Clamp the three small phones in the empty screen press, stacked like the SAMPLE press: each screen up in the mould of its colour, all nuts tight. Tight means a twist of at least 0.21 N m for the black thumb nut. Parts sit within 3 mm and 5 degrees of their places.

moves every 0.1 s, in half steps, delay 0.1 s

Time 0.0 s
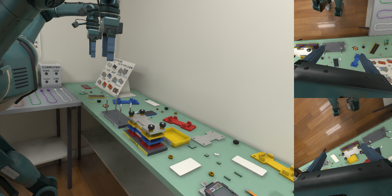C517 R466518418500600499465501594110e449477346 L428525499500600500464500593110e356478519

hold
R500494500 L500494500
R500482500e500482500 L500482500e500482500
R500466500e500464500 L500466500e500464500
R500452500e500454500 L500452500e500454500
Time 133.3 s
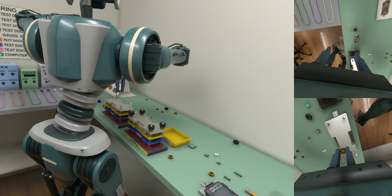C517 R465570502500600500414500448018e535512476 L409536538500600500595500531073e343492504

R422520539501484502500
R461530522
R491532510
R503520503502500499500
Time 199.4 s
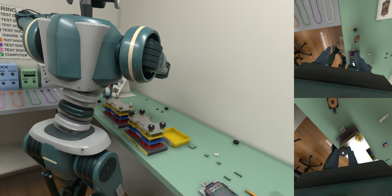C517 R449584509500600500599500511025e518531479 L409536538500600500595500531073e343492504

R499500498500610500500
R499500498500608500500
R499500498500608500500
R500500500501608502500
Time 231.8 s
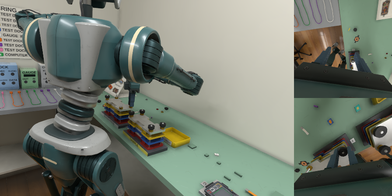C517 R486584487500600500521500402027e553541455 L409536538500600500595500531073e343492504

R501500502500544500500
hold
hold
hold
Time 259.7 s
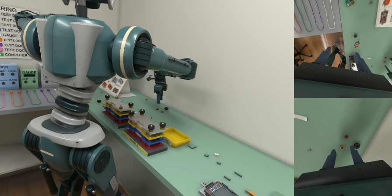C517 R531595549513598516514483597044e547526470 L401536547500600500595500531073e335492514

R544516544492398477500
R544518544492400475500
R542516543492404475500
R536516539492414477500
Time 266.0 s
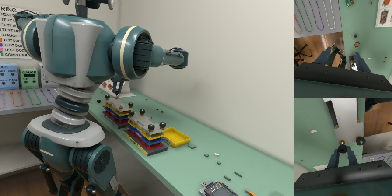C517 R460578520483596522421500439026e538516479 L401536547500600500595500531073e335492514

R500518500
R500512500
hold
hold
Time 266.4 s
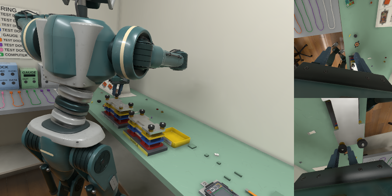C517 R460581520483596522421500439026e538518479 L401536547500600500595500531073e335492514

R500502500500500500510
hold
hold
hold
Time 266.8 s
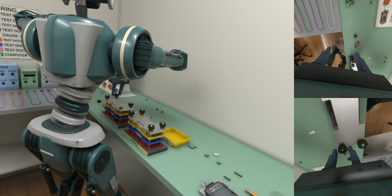C517 R460581520483596522421500439036e538518479 L401536547500600500595500531073e335492514

R500500500497500497500
R502500499489500491500
R503502497480500485500
R503504497475500481500
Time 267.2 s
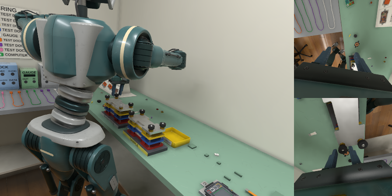C517 R460582519487598517421500439036e536518480 L401536547500600500595500531073e335492514

R504502494477500480500
R503500495482500485500
R501500497489500491500
hold
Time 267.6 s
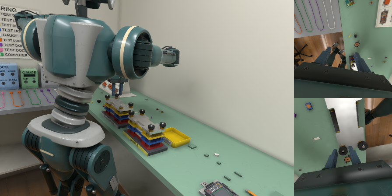C517 R461582518499600501421500439036e528516485 L401536547500600500595500531073e335492514

hold
hold
R500500500500464500500
R500500500500436500500
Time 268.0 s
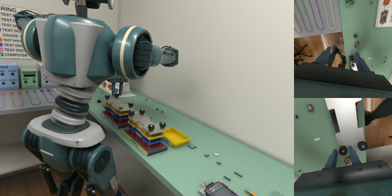C517 R461582518500600500422500437036e527515485 L401536547500600500595500531073e335492514

R500500500500452500500
R500500500500482500500
hold
hold
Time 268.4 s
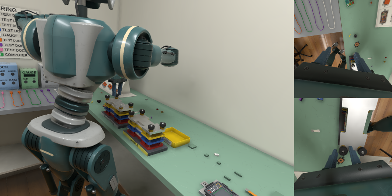C517 R461582518500600500444500417036e527515485 L401536547500600500595500531073e335492514

R500500500500500500464
hold
hold
hold
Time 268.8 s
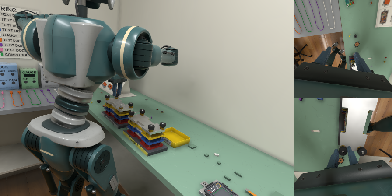C517 R461582518500600500444500417027e527515485 L401536547500600500595500531073e335492514

R500500500500508500500
R500500500500544500500
R500500500500582500500
R500500500500604500500
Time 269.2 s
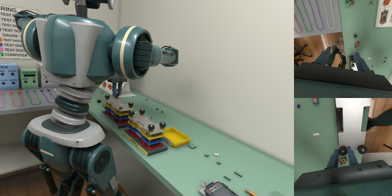C517 R461582518500600500428500431027e527515485 L401536547500600500595500531073e335492514

R500500500500608500500
R500500500500608500500
R500500500500606500500
R500500500498608501500
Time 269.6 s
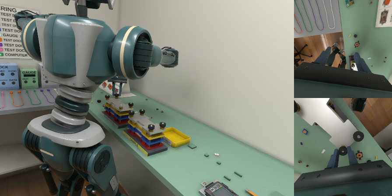C517 R461582518500600500400500501027e528516485 L401536547500600500595500531073e335492514

R500500500498608501500
R500500500500606500500
R500500500500606500500
R500500500500608500500
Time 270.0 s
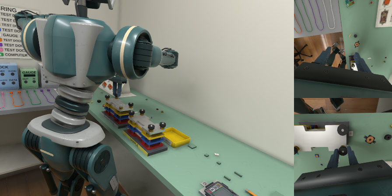C517 R461582518500600500430500571027e527518485 L401536547500600500595500531073e335492514

R500500500500608500500
R500500500500606500500
R500500500500608500500
R500500500500608500500
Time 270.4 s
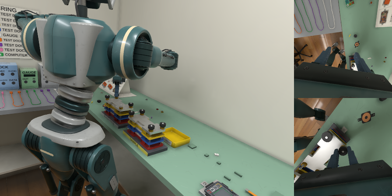C517 R461582518500600500501500600027e528519485 L401536547500600500595500531073e335492514

R500500500500606500500
R500500500501606502500
R500500500501608502500
R500500500500608500500
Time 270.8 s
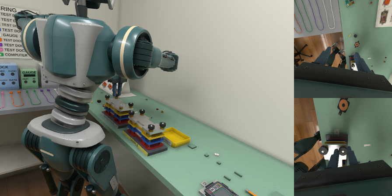C517 R461582518500600500571500571027e528521484 L401536547500600500595500531073e335492514

R500500500498608501500
R500500500498608501500
R500500500500610500500
R500500500500608500500
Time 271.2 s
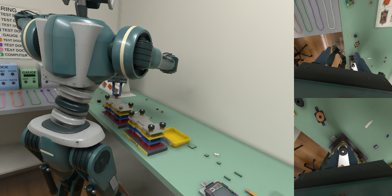C517 R461582518500600500600500500027e528524484 L401536547500600500595500531073e335492514

R500500500500606500500e498504501
R500500500498606501500
R500500500498608501500
R500500500500606500500
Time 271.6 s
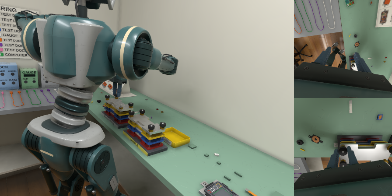C517 R461582518500600500571500429027e528525484 L401536547500600500595500531073e335493514

R500500500500608500500
R500500500500608500500
R500500500500598500500
R500500500500564500500
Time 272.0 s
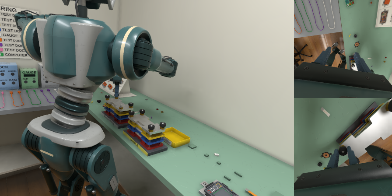C517 R461582518500600500501500400027e527528483 L401536547500600500595500531073e335493514

R500500500500524500500
R500500500500504500500
hold
R500500500500500500510
hold
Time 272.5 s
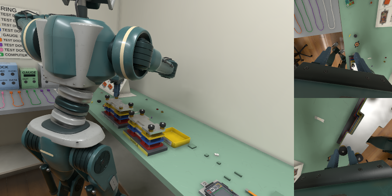C517 R461582518500600500482500402027e527529483 L401536547500600500595500531073e335493514

hold
hold
R500500500500492500500
R500500500500456500500
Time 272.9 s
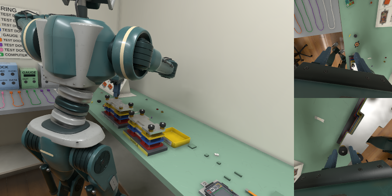C517 R461582518500600500482500402037e527529483 L401536547500600500595500531073e335493514

R500500500500418500500
R501500502500398500500
R500500500500394500500
R500502500500392500500
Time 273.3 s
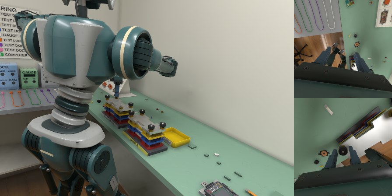C517 R461582519500600500531500405037e527527484 L401536547500600500595500531073e335493514

R500500500500394500500
R500500500500394500500
R500500500500392500500
R500500500500392500500
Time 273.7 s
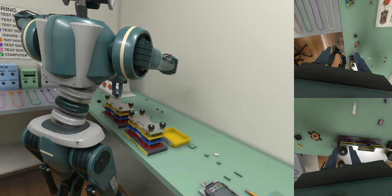C517 R461583518500600500593500463037e527524484 L401536547500600500595500531073e335493514

R500498500502392499500
R500500500500394500500
R500500500500392500500
R500500500501392502500
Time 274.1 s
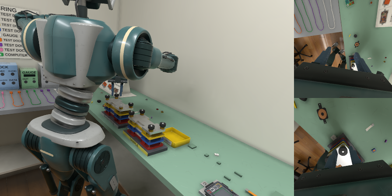C517 R461582518501600500595500530037e527522484 L401536547500600500595500531073e335493514

R500500500500394500500
R502500499500394500500
R500500500500392500500
R500500500500392500500
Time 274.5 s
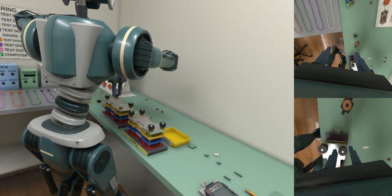C517 R461582518500600500546500589037e528521485 L401536547500600500595500531073e335493514

R500500500500392500500
R500500500500394500500
R500500500500394500500
R500500500500394500500
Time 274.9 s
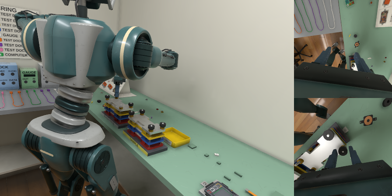C517 R461583518500600500470500595037e528519485 L401536547500600500595500531073e335493514

R500500500500392500500
R500500500500392500500
R500500500500392500500
R500500500500392500500
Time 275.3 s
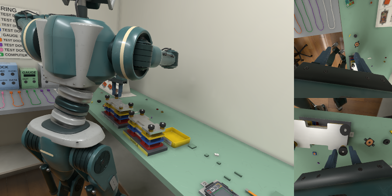C517 R461583518500600500412500547037e527518485 L401536547500600500595500531073e335493514

R500500500500392500500
R500500500500394500500
R500500500500392500500
R500500500500394500500
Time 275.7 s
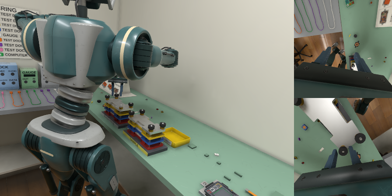C517 R461583518500600500404500471037e527517485 L401536547500600500595500531073e335493514

R500500500500400500500
R500500500500436500500
R500500500500476500500
hold
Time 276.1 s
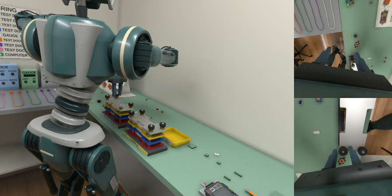C517 R461583518500600500442500419037e527516485 L401536547500600500595500531073e335493514

hold
R500500500500500500463
hold
hold
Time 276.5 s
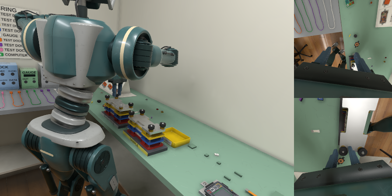C517 R461583518500600499444500417028e527516485 L401536547500600500595500531073e335493514

hold
R501500502500508500500
R501500502500544500500
R501500502500584500500
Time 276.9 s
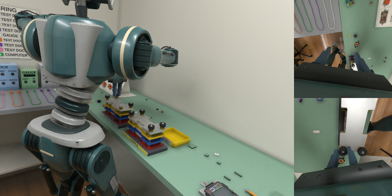C517 R461583518500600499439500421027e527516485 L401536547500600500595500531073e335493514

R501500502500604500500
R501500502500608500500
R501500502500610500500e500498500
R501500502500608500500
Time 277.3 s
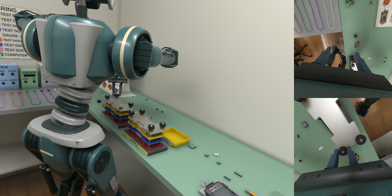C517 R461583518500600499401500483027e527517485 L401536547500600500595500531073e335493514

R501500502500608500500
R501500502500610500500
R501500502500608500500
R501500502500606500500
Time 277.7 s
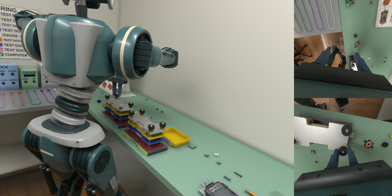C517 R461583518500600500418500558027e527517485 L401536547500600500595500531073e335492514

R501500502500610500500
R501500502500610500500
R503500501500608500500
R503500501500608500500
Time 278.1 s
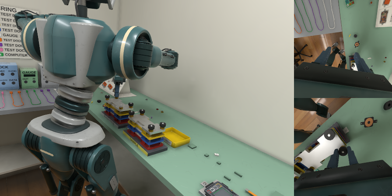C517 R461583518500600500484500599027e528519485 L401536547500600500595500531073e335492514

R503500501500608500500
R502500499500608500500
R502500499498608501500
R502500499498608501500
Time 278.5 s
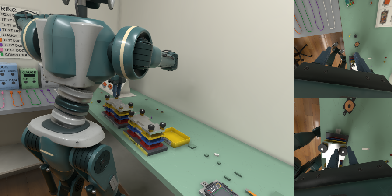C517 R461583518500600500558500581027e528520485 L401536547500600500595500531073e335492514

R500500500500608500500
R500500500500608500500
R500500500498606501500
R500500500498608501500
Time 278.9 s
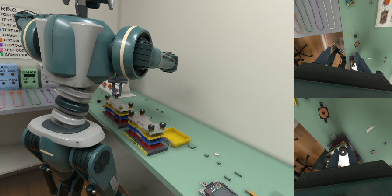C517 R461583518500600500599500516027e528522484 L401536547500600500595500531073e335492514

R500500500500608500500
R500500500500610500500
R500500500500608500500
R500500500500608500500
